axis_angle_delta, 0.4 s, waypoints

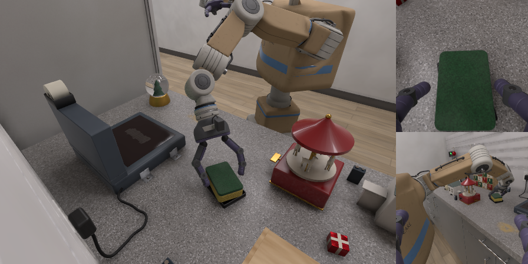R 309 -75 312, -21 97 -9, 97 20 -14, 126, tips 0 -74 146, 0 74 147. L 411 636 44, -19 62 -76, 96 29 0, 78, tips 0 48 146, 0 -47 147. Camera 483 993 455, -3 -80 -60, -100 7 -4

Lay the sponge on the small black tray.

right position: 0.0 0.0 0.0; rotation: 0.16 -0.98 -0.10 0.1
left position: 0.6 -2.2 6.6; rotation: -0.99 -0.15 -0.06 0.5; gripper: 7.8; thumb: 0.0 0.0 0.0; index: 0.0 0.0 0.0
